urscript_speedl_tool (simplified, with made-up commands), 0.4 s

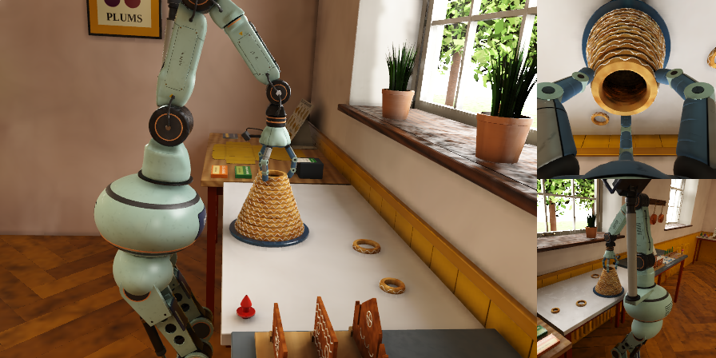R 33 364 1331, 0 100 0, 42 0 91, 88, tips 0 -55 147, 44 24 147, -44 25 147. Base. Camera 1359, 1 28 96, 100 -5 0

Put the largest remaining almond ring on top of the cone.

speedl(in_tool([0.000, -0.001, -0.007, 0.00, 0.00, 0.00]), a=5)
rq_move(80)
set_thumb([0.000, -0.025, 0.000])
set_index([0.047, 0.022, 0.003])
set_middle([-0.046, 0.024, 0.003])
set_base([0.000, 0.000, 0.000])
